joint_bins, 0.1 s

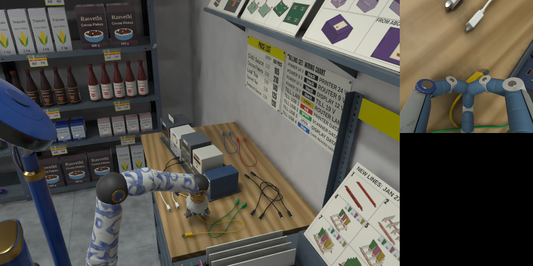R joints -17 8 -7 109 29 55 -18, 473 174 872, 12 41 -90, 96 17 20, 2, tips 0 -5 134, 8 5 128, -8 8 134. Torso joints 328. Base. Camera 69 -774 1790, 36 81 -46, 91 -42 -2

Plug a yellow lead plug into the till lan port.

124 127 128 131 126 118 142 0 128 128 128 128 128 128 128 128 128 128 128 128 128
